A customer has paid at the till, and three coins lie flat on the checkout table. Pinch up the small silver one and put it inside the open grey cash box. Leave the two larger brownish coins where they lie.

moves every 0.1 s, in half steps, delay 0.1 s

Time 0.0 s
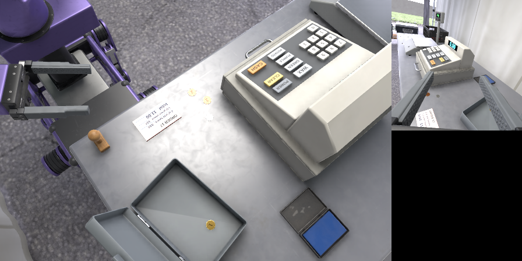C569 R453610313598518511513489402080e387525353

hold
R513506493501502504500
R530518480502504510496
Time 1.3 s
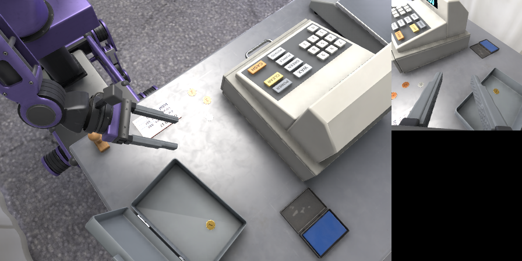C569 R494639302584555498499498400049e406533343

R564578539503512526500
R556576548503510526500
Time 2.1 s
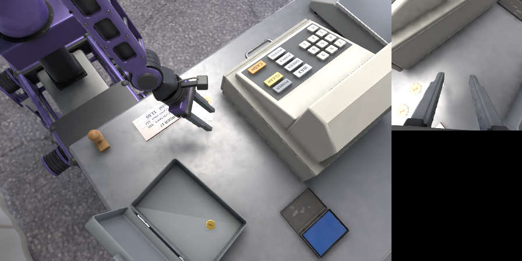C569 R513673326557582491483501401043e435544348

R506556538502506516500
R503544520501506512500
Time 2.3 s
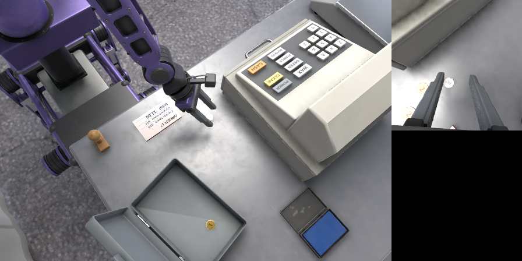C569 R514680331550586491481501402043e442548352

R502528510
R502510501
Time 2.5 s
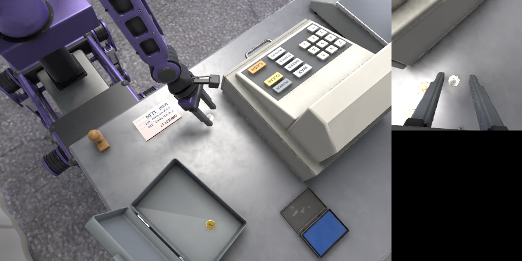C569 R514684333547588490479500402043e446551355

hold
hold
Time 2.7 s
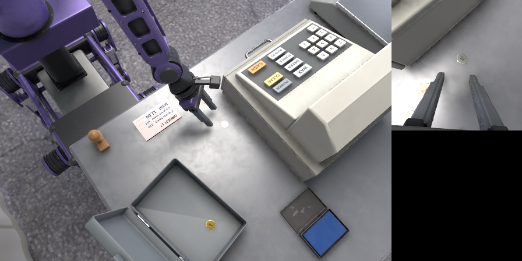C569 R514685333547588490478500402043e447552355

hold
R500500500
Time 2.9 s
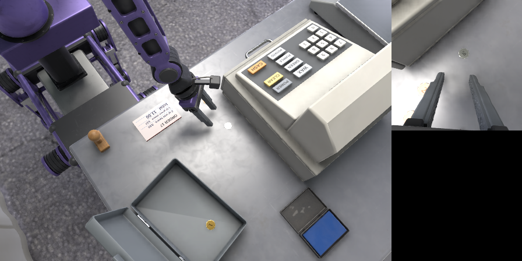C569 R514685333547588490478500402043e447552355

R504498499500502500500
R521494493500508500500
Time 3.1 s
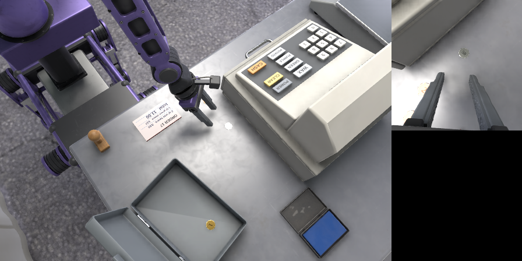C569 R515685333547588489478500402043e447552355

R539488484500514498500
R552492476500518498500
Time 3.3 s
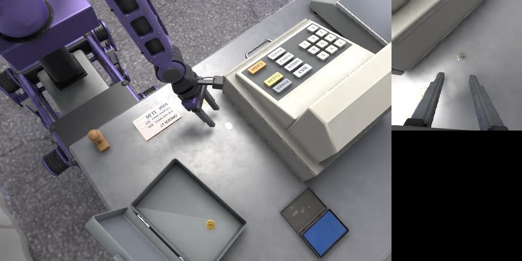C569 R517684332546588488475500403043e448552356

R554500476498518499500
R544508480498516499500
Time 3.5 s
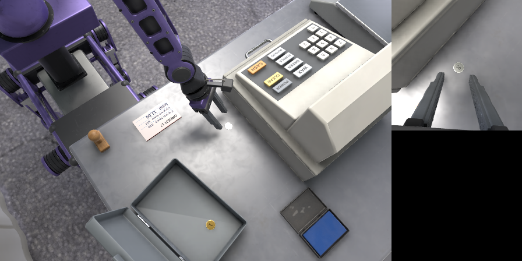C569 R523683329546587485468500405043e449553356

R529510486500512498500
R514506492
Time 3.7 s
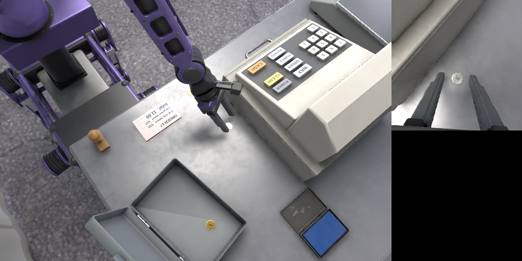C569 R528685327545587481462500407043e453557358

R506502499
hold
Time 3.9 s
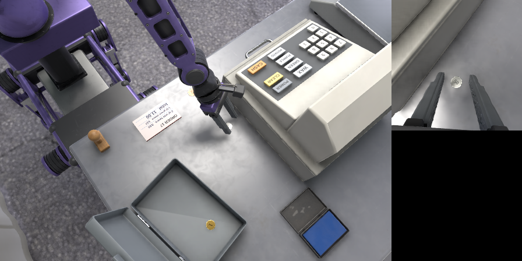C569 R529685327546587481462500408043e454558358

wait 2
R500504500
R502510500
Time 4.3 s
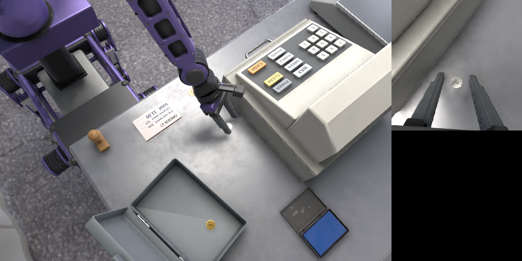C569 R529685327546587481462500408043e454558358

R502512500
R501512498
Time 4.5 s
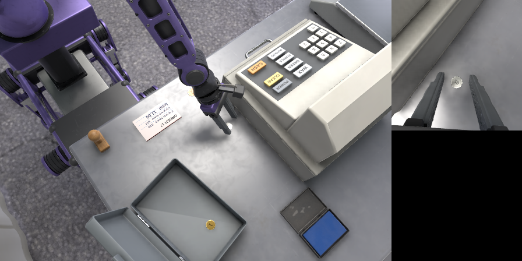C569 R529686327546587481462500408043e454558358

R500510498
R500510500
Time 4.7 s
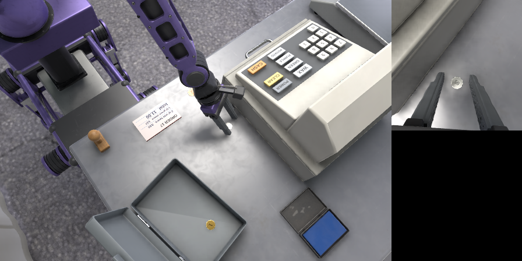C569 R529687327546587481462500408043e455559358

R498512500
R500512500
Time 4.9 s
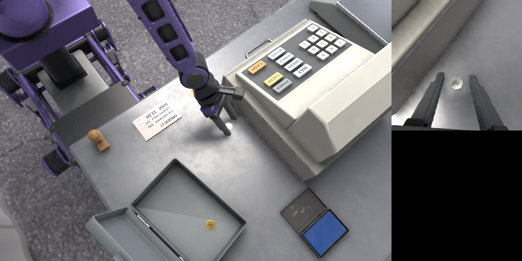C569 R529688327546587481462500408043e456560358

R498514500
R500500500
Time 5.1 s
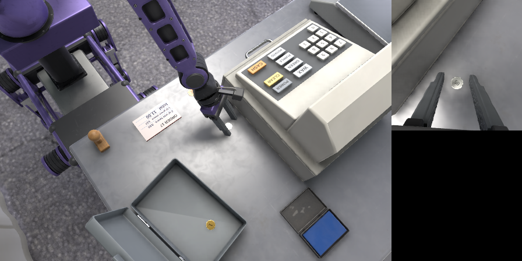C569 R529689327546587481462500408043e456561359

hold
hold
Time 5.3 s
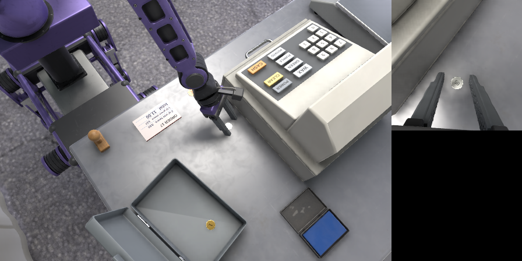C569 R529689327546587481462500408043e456560358

hold
hold
